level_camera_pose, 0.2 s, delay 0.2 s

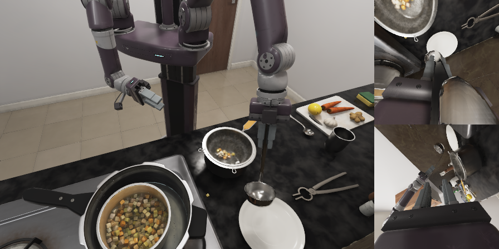R -101 424 540, 81 10 -57, 10 94 31, 30. L 219 413 349, 7 94 -32, 93 -18 -31, 14. Camera 672, 0 70 71, 100 0 0
R475606385581510443510594531030 L555603337507594468593482469014

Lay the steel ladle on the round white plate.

R457604392573529438498592540030 L571618331490589455593492464009
